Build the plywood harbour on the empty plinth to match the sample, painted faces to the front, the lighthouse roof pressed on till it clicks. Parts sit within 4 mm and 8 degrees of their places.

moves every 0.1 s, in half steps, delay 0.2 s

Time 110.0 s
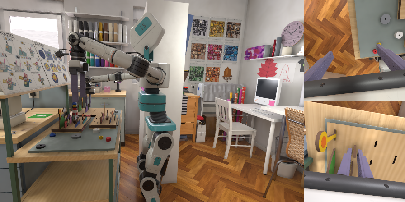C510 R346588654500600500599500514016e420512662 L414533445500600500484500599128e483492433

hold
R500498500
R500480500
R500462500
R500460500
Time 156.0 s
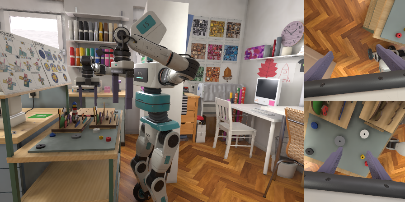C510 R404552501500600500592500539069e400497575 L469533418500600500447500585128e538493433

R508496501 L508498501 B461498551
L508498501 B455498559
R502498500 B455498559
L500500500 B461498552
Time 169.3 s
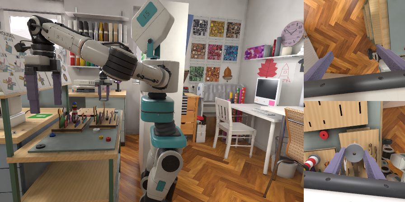C510 R402560593500600500599500488053e466504631 L408533394500600500496500600128e475493373

hold
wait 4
R500506500
R500512500
R502514500
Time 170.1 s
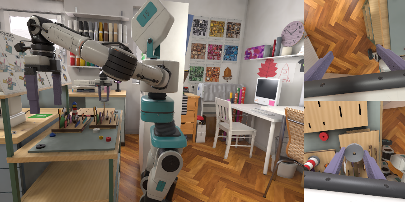C510 R402560593500600500599500488053e466504631 L408533394500600500496500600128e475493373

R502514500
hold
hold
hold
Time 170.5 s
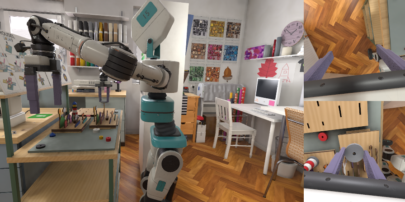C510 R402563593500600500599500488053e466504631 L408533394500600500496500600128e475493373

R500520500
R500546500
R500570500e506512503
R498586500e502516500
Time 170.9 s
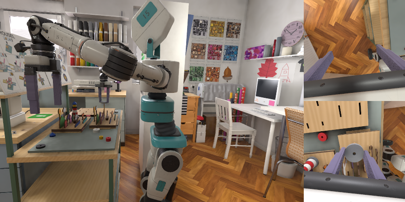C510 R402566593500600500599500488053e467506631 L408533394500600500496500600128e475493373

R500590500e502518500
R498582500e498520498
R500558500
R500534500500500502512
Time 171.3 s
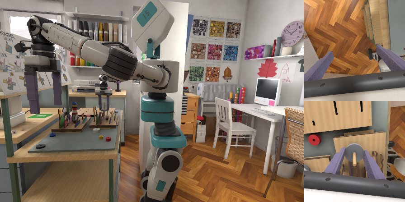C510 R402585594501600500599499488053e466510631 L408533394500600500496500600128e475493373

R500514500
R500504500
hold
R500498500
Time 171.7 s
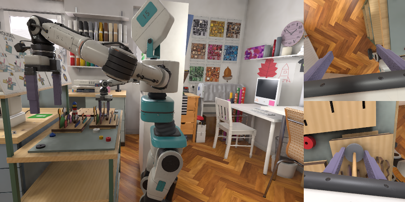C510 R402591594500600500599500488065e466511631 L408533394500600500496500600128e475493373

R500486500
R500470498
R501450492
R501432482500500498493
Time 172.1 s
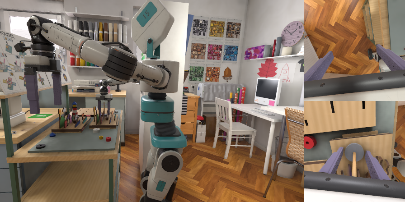C510 R402588593500600500599500488065e467510631 L408533394500600500496500600128e475493373

R502414468
R504406456500500500500
R506416440
R508434426
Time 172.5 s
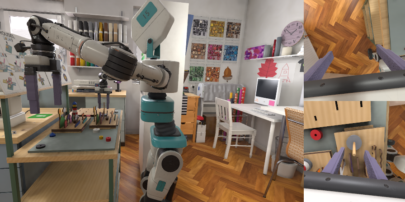C510 R402570587499600500599501488058e464506630 L408533394500600500496500600128e475493373

R510458411
R510480396e447486458
R511492391
R512494389
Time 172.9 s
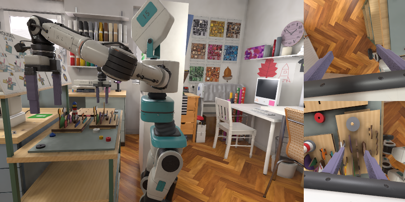C510 R405560568500600500599500488058e454503623 L408533394500600500496500600128e475493373

R512498389
R511506391
R510534402
R508562414
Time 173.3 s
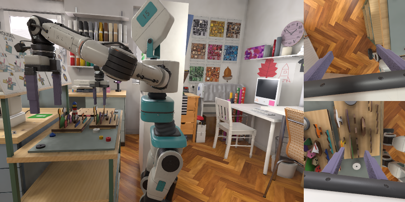C510 R407560543500600500599500488058e441502609 L408533394500600500496500600128e475493373

R509578422
R508582426
R508584430
R507584438
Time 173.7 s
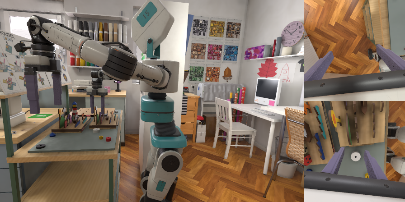C510 R409576525500600501599500488058e433510596 L408533394500600500496500600128e475493373

R504568456
R501548476
R501526492
hold
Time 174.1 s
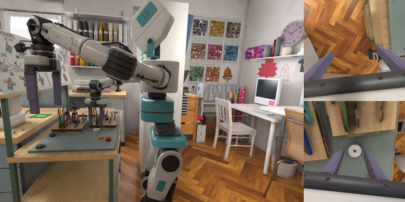C510 R410591515500600500599500488058e431517587 L408533394500600500496500600128e475493373

R500500500
hold
R500502500
R500512500
R500522500
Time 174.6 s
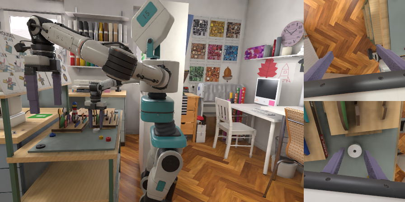C510 R410592515500600500599500488058e431518587 L408533394500600500496500600128e475493373

R500526500e500506498
R500524500
R500514500
hold
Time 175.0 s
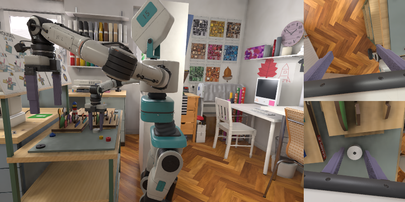C510 R410597515500600500599500488058e431520587 L408533394500600500496500600128e475493373

hold
R500500500500500500460
R500500500500500500460
R500500500500500500460
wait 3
R500500500500500500460
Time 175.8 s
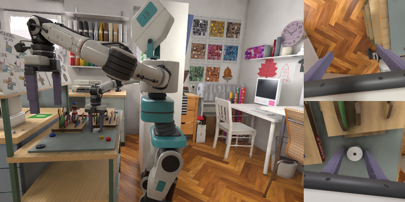C510 R410598515500600500599500488055e431520587 L408533394500600500496500600128e475493373

R500500500500500500490
R500498500500500500490
R500486500500500500490
R500472502
R498456514
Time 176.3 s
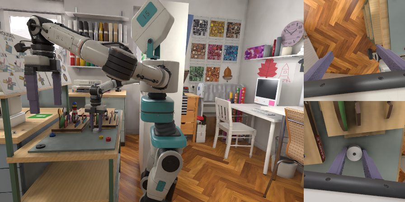C510 R410597515500600500599500488043e431519587 L408533394500600500496500600128e475493373

R496440528
R496424542
R495416554
R493420566
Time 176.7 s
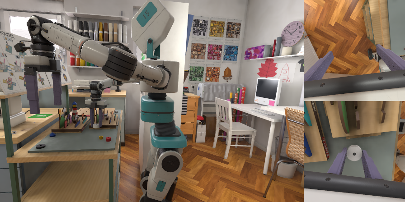C510 R410586519499600500599501488043e432513593 L408533394500600500496500600128e475493373

R491430576
R490440583
R491450592
R490460598
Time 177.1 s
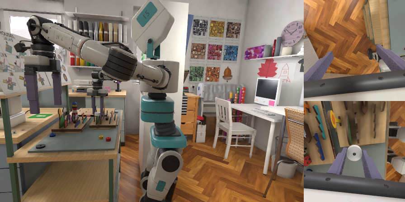C510 R408569534499600499599501488043e439506606 L408533394500600500496500600128e475493373

R488470599
R488480601
R490488604
R489492606e552492544
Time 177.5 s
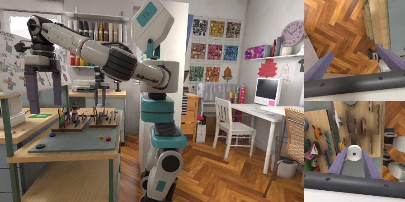C510 R406561556500600499599500488043e450503619 L408533394500600500496500600128e475493373

R487494605e551494539
R488492603e548496533
R490494598
R492502574
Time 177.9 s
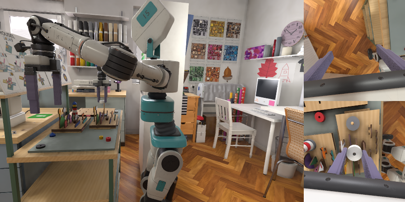C510 R403559579500600499599500488043e462502628 L408533394500600500496500600128e475493373

R493508548
R497506522
hold
hold
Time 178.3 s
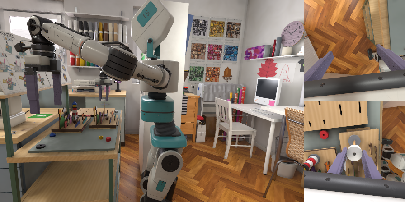C510 R402560593500600500599500488043e466503631 L408533394500600500496500600128e475493373

R500508498
R500514498
R500516500
R500512500
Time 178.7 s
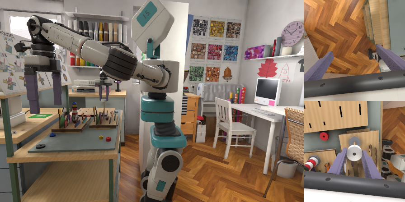C510 R402561593500600500599500488043e466503631 L408533394500600500496500600128e475493373

R500506500
R500502500
hold
hold
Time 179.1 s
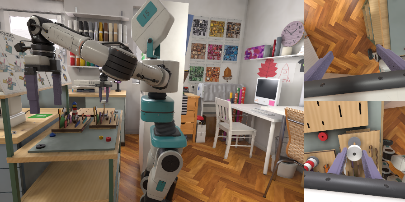C510 R402563593500600500599500488043e466504631 L408533394500600500496500600128e475493373

R500518500
R500540500
R500564500
R500578500
R500580500
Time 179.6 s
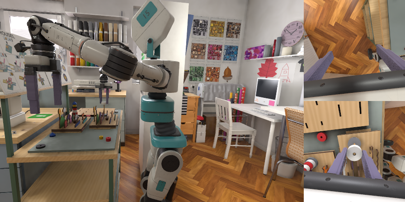C510 R402569593500600500599500488043e467506631 L408533394500600500496500600128e475493373

R500572500
R500552500
R500530500500500500510
R500514500
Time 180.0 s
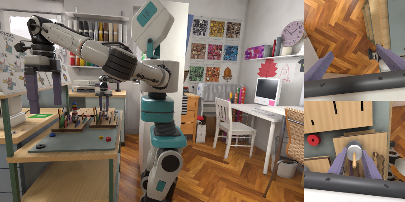C510 R402585593500600500599500488043e466510631 L408533394500600500496500600128e475493373

R500504500
hold
hold
hold
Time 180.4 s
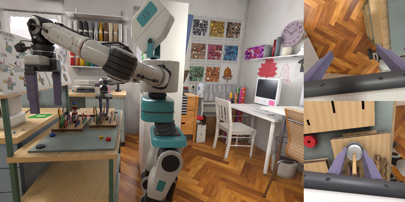C510 R402588593500600500599500488053e466511631 L408533394500600500496500600128e475493373

R500496500
R500486500
R500472500
R498452500
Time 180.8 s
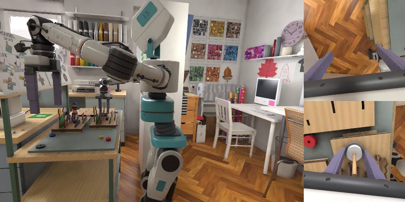C510 R402587593500600500599500488053e466510631 L408533394500600500496500600128e475493373

R496436499e500476502
R494418501500498500500
R490406503
R475408505500494500500
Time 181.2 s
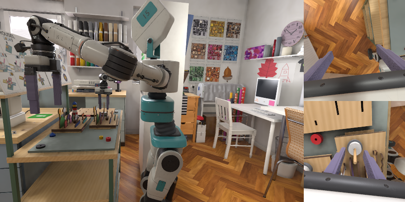C510 R401573593500600500599500488053e466506631 L408533394500600500496500600128e475493373

R456422508500490498500
R434466509500488498500
R420514511500484500500
R423554514502484500500
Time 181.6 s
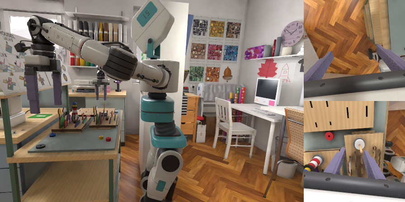C510 R392558595500600499600500495053e459502626 L408533394500600500496500600128e475493373

R434576513502486502500
R440586512502488502500
R440588510502488502500
R442588510502488502500
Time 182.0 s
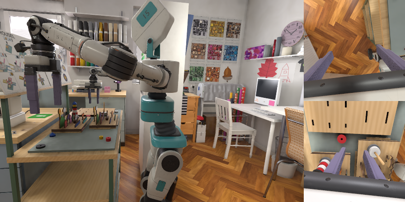C510 R377572597501600499600499505053e449507618 L408533394500600500496500600128e475493373

R448584509502490502500
R465568507502492502500
R481548505
R492526503
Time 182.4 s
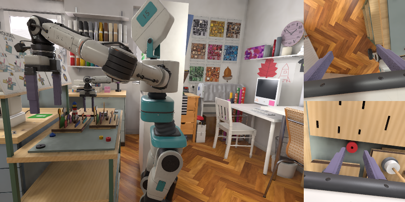C510 R366588599501600499599499513053e440513607 L408533394500600500496500600128e475493373

hold
hold
hold
hold
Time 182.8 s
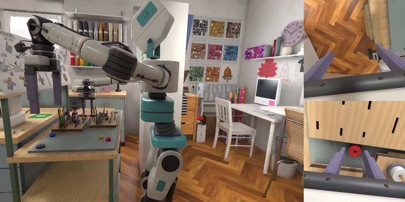C510 R365591599500600500599500514053e439515605 L408533394500600500496500600128e475493373

hold
R500514500
R502526498
R502530498
R500524500
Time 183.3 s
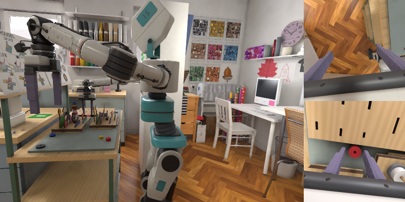C510 R366594599500600500599500514053e439516605 L408533394500600500496500600128e475493373

R500514500
hold
hold
R500500500500500500460
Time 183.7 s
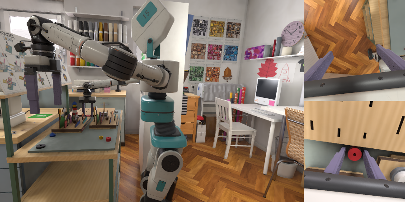C510 R366598599500600500599500514053e439518604 L408533394500600500496500600128e475493373

R500500500500500500460
R500500500500500500460
R500500500500500500460
R500500500500500500490
R500500500500500500490
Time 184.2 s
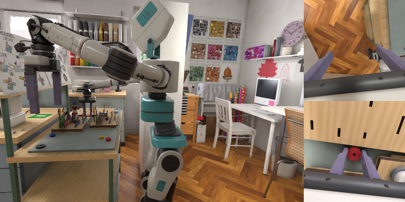C510 R366598599500600500599500514038e439518604 L408533394500600500496500600128e475493373

R500496500500500500490
R500486500
R502472500
R510456497500502500500
R523444495498504500500
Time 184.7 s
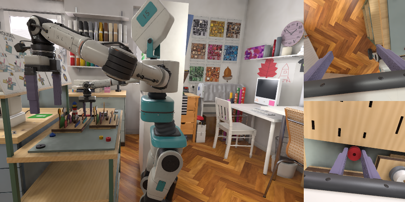C510 R366595599500600500599500514038e440516605 L408533394500600500496500600128e475493373

R541434494498508500500
R556426492498512498500
R564422491500514498500e547460553
R566424491500514498500e548464547
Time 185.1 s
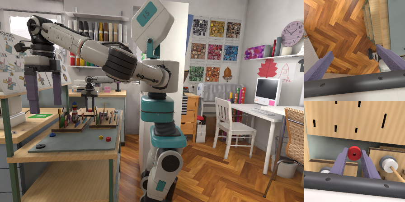C510 R374581598499600500600501508038e447510616 L408533394500600500496500600128e475493373

R566426489498512498500
R566428489498514498500
R572442490498516498500
R574458488498516498500
